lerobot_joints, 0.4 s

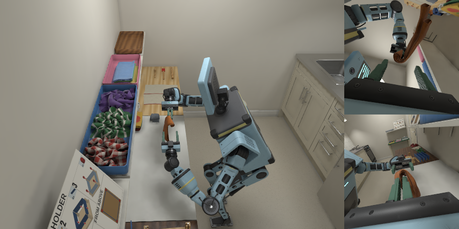R joints 93 35 -34 117 107 -64 -18, 454 -36 315, 1 96 -29, 100 -1 -1, 7. L joints 69 42 -33 117 143 -40 117, 458 74 277, 0 -96 27, 100 -2 -6, 72. Torso joints 314. Base. Camera 516 1232 1348, -5 -78 -62, -100 4 2
{"right_j1.pos": 93.1, "right_j2.pos": 35.4, "right_j3.pos": -33.7, "right_j4.pos": 117.4, "right_j5.pos": 106.6, "right_j6.pos": -63.7, "right_j7.pos": -17.7, "right_grip.pos": 6, "left_j1.pos": 69.2, "left_j2.pos": 42.5, "left_j3.pos": -32.5, "left_j4.pos": 117.3, "left_j5.pos": 143.2, "left_j6.pos": -40.4, "left_j7.pos": 117.2, "left_grip.pos": 65, "t1.pos": 314.2, "forward.pos": 0.0, "left.pos": 0.0, "turn_left.pos": 0.0}

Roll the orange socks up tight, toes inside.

{"right_j1.pos": 93.1, "right_j2.pos": 35.4, "right_j3.pos": -33.7, "right_j4.pos": 117.4, "right_j5.pos": 106.6, "right_j6.pos": -63.7, "right_j7.pos": -17.8, "right_grip.pos": 7, "left_j1.pos": 76.1, "left_j2.pos": 43.5, "left_j3.pos": -39.5, "left_j4.pos": 117.3, "left_j5.pos": 144.3, "left_j6.pos": -36.1, "left_j7.pos": 131.7, "left_grip.pos": 70, "t1.pos": 314.3, "forward.pos": 0.1, "left.pos": 0.0, "turn_left.pos": 0.0}
